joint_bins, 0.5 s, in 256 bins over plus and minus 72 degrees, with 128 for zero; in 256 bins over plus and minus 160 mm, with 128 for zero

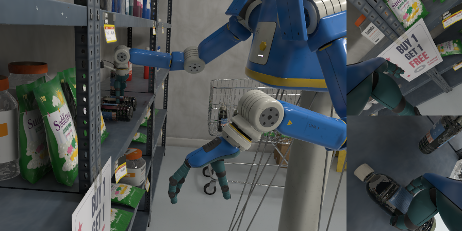R joints 33 38 -11 66 28 -98 96, 606 -414 38, 3 41 -91, -7 -91 -41, 53, tips 15 14 125, 21 82 125, 4 83 125. L joints -19 25 23 118 39 -71 -12, 396 432 37, 0 0 -100, -100 0 0, 96, tips 15 12 123, 21 -106 124, 4 -106 125. Torso joints 740. Base. Camera 550 1051 384, -13 -96 -26, -99 12 5

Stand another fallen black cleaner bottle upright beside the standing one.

120 131 132 147 125 128 136 103 128 128 128 128 128 128 128 128 128 128 128 128 128 128 128 128 255 128 128 128 128 128 128 128 128 128 128 128 128 128
